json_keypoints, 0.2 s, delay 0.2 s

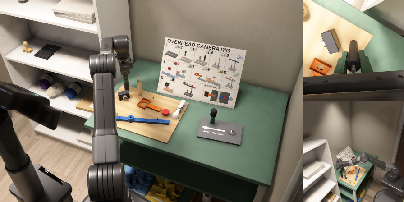R 676 407 91, 0 -1 -100, 74 67 -1, 24. Camera -343 -483 1143, 60 43 -67, 56 -83 -3
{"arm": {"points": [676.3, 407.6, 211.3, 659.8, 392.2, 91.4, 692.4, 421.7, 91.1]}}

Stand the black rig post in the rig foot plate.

{"arm": {"points": [670.9, 399.2, 249.2, 663.2, 392.4, 129.3, 677.6, 406.4, 129.2]}}
